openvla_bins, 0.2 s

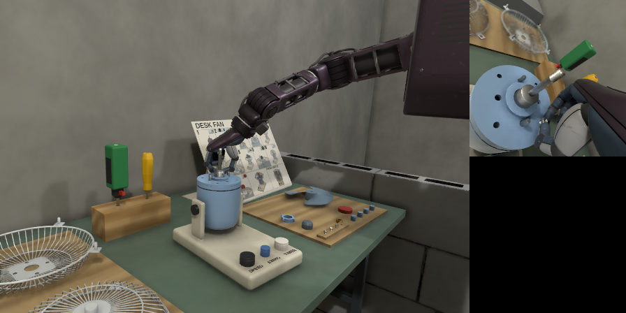R -38 44 794, -5 96 26, -100 -3 -6, 0, tips 15 28 90, 16 46 92, 6 36 59, -8 35 52, -18 34 47. Base. Camera 363, 4 -98 -20

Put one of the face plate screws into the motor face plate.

128 128 128 128 128 128 9 128 124 129 128 131 128 128 128 128 128 128 128 128 128 128 128 128 128
